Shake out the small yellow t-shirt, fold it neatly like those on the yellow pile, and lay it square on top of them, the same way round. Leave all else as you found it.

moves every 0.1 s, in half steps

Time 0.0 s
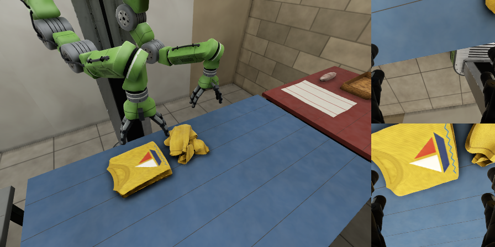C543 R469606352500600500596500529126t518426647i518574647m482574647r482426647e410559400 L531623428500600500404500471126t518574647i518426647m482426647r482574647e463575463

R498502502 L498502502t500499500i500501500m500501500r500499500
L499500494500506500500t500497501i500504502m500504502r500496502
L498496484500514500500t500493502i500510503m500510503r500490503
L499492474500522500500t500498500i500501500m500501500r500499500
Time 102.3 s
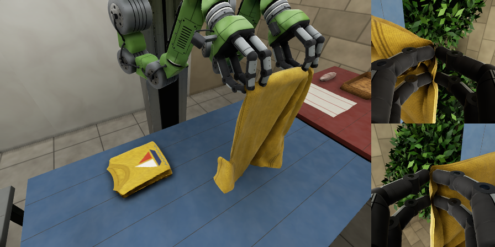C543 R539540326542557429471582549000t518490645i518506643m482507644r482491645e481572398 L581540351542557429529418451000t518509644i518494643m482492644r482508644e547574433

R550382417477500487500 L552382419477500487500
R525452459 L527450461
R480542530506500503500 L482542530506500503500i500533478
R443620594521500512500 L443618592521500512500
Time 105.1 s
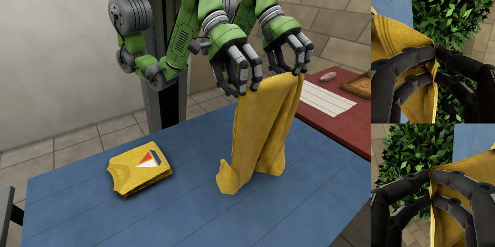C543 R536549330540563433468578554000t518490645i518506643m482507644r482491645e480576399 L578548355539563433532422446000t518509644i518494643m482492644r482508644e545575439

R527466457496500498500 L527466455496500498500
R510478483 L510480483
hold
hold
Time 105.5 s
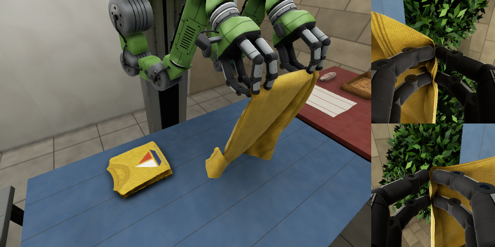C543 R539545326540562432469579553000t518490645i518506643m482507644r482491645e484572395 L581545351540562432531421447000t518509644i518494643m482492644r482508644e547571433

hold
hold
hold
R500504500 L500502498
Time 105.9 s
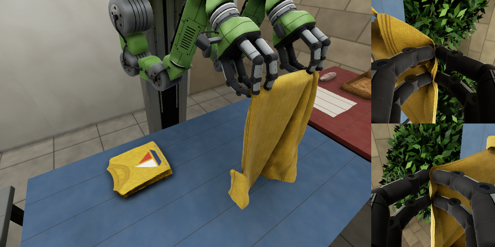C543 R539545326540562432469579553000t518490645i518506643m482507644r482491645e484572395 L581545351540562432531421447000t518509644i518494643m482492644r482508644e547572433

hold
hold
hold
hold
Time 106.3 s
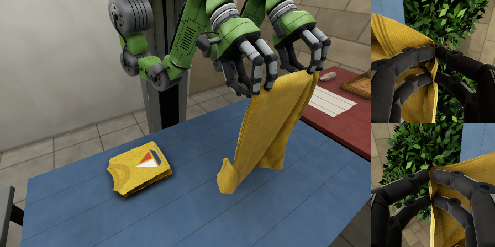C543 R539545326540562432469579553000t518490645i518506643m482507644r482491645e484572395 L581545350540562432531421447000t518509644i518494643m482492644r482508644e547572433

hold
hold
hold
hold
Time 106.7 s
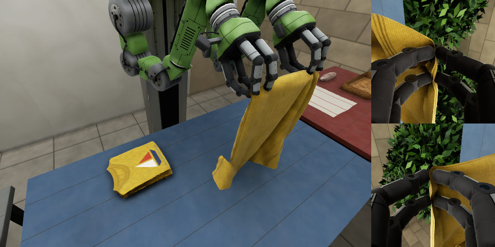C543 R539545326540562432469579553000t518490645i518506643m482507644r482491645e484572395 L581545350540562432531421447000t518509644i518494643m482492644r482508644e547572433

hold
hold
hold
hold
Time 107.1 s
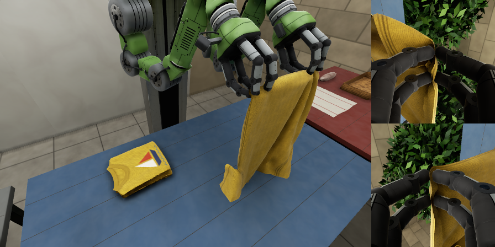C543 R539545326540562432469579553000t518490645i518506643m482507644r482491645e484572395 L581545350540562432531421447000t518509644i518494643m482492644r482508644e547572433

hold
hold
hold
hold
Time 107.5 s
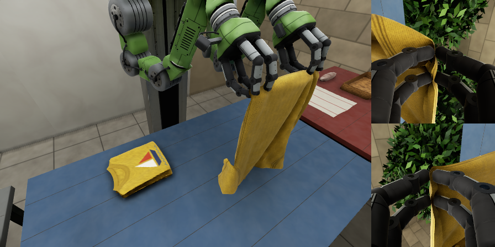C543 R539545326540562432469579553000t518490645i518506643m482507644r482491645e484572395 L581545350540562432531421447000t518509644i518494643m482492644r482508644e547572433

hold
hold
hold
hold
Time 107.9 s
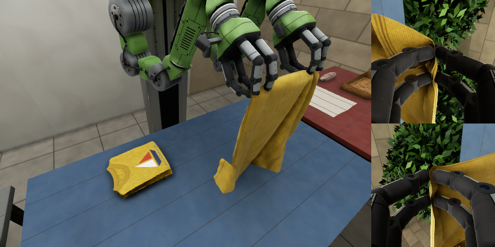C543 R539545326540562432469579553000t518490645i518506643m482507644r482491645e484572395 L581545350540562432531421447000t518509644i518494643m482492644r482508644e547572433

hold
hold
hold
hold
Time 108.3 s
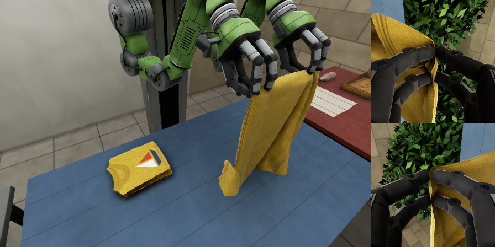C543 R539545326540562432469579553000t518490645i518506643m482507644r482491645e484572395 L581545350540562432531421447000t518509644i518494643m482492644r482508644e547572433

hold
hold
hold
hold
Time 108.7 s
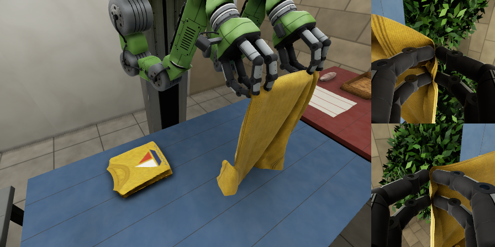C543 R539545326540562432469579553000t518490645i518506643m482507644r482491645e484572395 L581545350540562432531421447000t518509644i518494643m482492644r482508644e547572433

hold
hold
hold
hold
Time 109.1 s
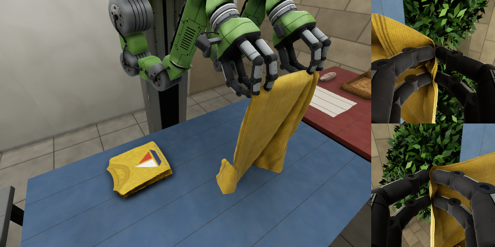C543 R539545326540562432469579553000t518490645i518506643m482507644r482491645e484572395 L581545350540562432531421447000t518509644i518494643m482492644r482508644e547572433

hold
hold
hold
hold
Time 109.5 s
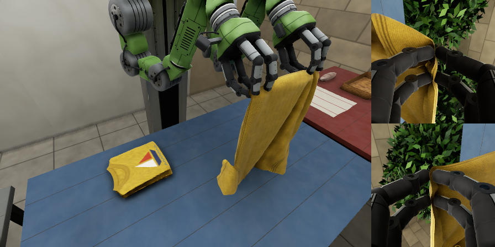C543 R539545326540562432469579553000t518490645i518506643m482507644r482491645e484572395 L581545350540562432531421447000t518509644i518494643m482492644r482508644e547572433

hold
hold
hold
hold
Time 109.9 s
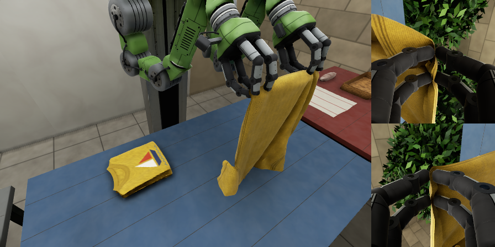C543 R539545326540562432469579553000t518490645i518506643m482507644r482491645e484572395 L581545350540562432531421447000t518509644i518494643m482492644r482508644e547572433

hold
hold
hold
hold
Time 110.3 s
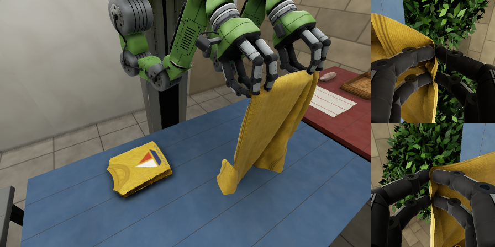C543 R539545326540562432469579553000t518490645i518506643m482507644r482491645e484572395 L581545350540562432531421447000t518509644i518494643m482492644r482508644e547572433

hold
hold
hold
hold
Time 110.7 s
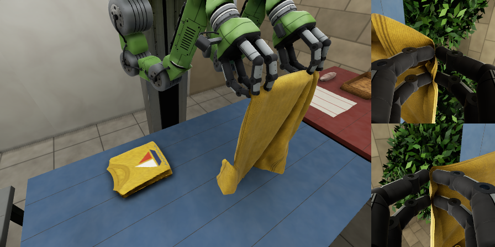C543 R539545326540562432469579553000t518490645i518506643m482507644r482491645e484572395 L581545350540562432531421447000t518509644i518494643m482492644r482508644e547572433

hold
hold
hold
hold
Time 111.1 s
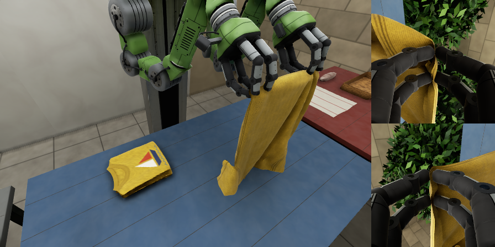C543 R539545326540562432469579553000t518490645i518506643m482507644r482491645e484572395 L581545350540562432531421447000t518509644i518494643m482492644r482508644e547572433

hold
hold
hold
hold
